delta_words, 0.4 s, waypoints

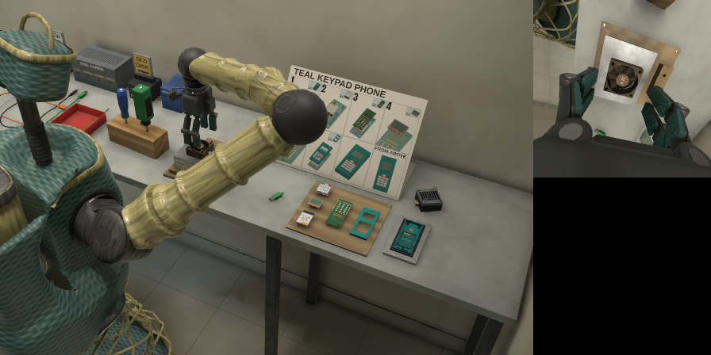R -182 1047 1408, 1 100 0, 44 0 90, 80. Base. Camera 1192, 1 65 76, 100 -1 0

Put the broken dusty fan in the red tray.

R left 5 away 3 tipleft 1 B500500500
